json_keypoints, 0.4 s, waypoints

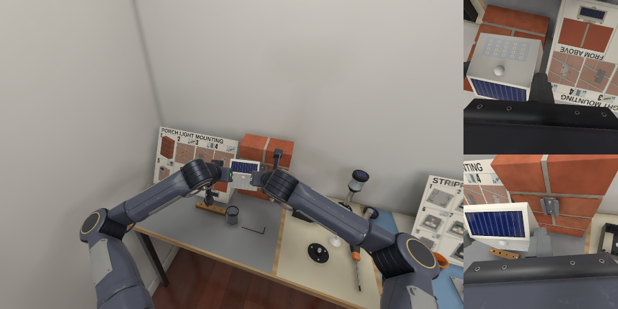R 609 106 239, 72 34 -60, 32 -94 -14, 0. L 588 239 239, 79 -9 -61, 1 99 -13, 0. Base. Camera 56 31 745, 76 27 -59, 33 -94 0
{"right": {"points": [521.9, 65.5, 311.1, 605.5, 115.5, 240.4, 612.0, 96.7, 237.6]}, "left": {"points": [493.2, 248.8, 311.7, 587.9, 248.5, 237.4, 587.8, 228.7, 240.0]}, "base": [0.0, 0.0, 0.000]}

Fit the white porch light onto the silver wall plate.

{"right": {"points": [551.0, 40.3, 332.4, 639.0, 81.5, 261.3, 643.5, 62.3, 258.4]}, "left": {"points": [542.2, 223.1, 332.5, 636.5, 210.5, 258.6, 634.0, 190.9, 261.4]}, "base": [0.2, 0.0, 0.000]}
